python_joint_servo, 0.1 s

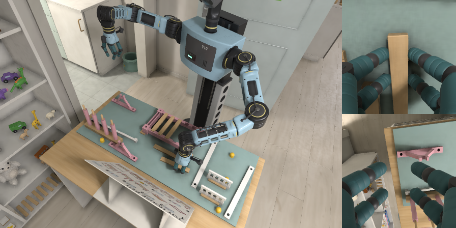R joints 103 74 -81 107 100 -109 -64, 422 -355 318, 1 0 -100, -15 99 0, 27, tips 19 -22 131, 19 21 131, -19 21 131, -19 -22 131. L joints 70 51 -91 85 79 -72 -126, 506 286 24, 0 0 -100, 95 31 0, 19, tips 19 17 131, 19 -18 132, -19 -17 131, -19 19 131. Torso joints 699. Base. Camera 927 570 961, -50 -45 -74, -71 70 5
right.servo_j([1.794, 1.298, -1.411, 1.863, 1.740, -1.901, -1.123])
right.gripper.move(0.027)
right.move_thumb(0.019, -0.022, 0.131)
right.move_index(0.019, 0.021, 0.131)
right.move_middle(-0.019, 0.021, 0.131)
right.move_ring(-0.019, -0.022, 0.131)
left.servo_j([1.229, 0.891, -1.593, 1.480, 1.373, -1.264, -2.204])
left.gripper.move(0.019)
left.move_thumb(0.019, 0.017, 0.131)
left.move_index(0.019, -0.018, 0.132)
left.move_middle(-0.019, -0.017, 0.131)
left.move_ring(-0.019, 0.019, 0.131)
torso.move(0.699)
base.move(0.000, 0.000, 0.000)

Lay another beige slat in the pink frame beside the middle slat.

right.servo_j([1.794, 1.295, -1.412, 1.860, 1.740, -1.902, -1.123])
right.move_thumb(0.019, -0.021, 0.130)
right.move_ring(-0.019, -0.022, 0.130)
left.servo_j([1.226, 0.889, -1.595, 1.475, 1.373, -1.259, -2.208])
left.gripper.move(0.002)
left.move_thumb(0.019, 0.001, 0.124)
left.move_index(0.019, 0.005, 0.122)
left.move_middle(-0.019, 0.005, 0.121)
left.move_ring(-0.019, -0.002, 0.122)
